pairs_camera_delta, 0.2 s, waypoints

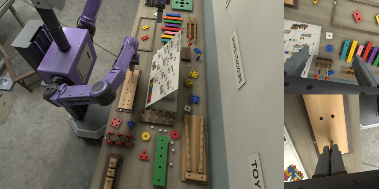R -64 -166 1096, -1 49 87, -99 -14 7, 7. L 108 -476 1019, -1 50 87, 14 -86 49, 94. Base. Camera 950, 1 -50 -87

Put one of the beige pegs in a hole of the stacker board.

R: position x=+0 y=+3 z=+5 grip=-7
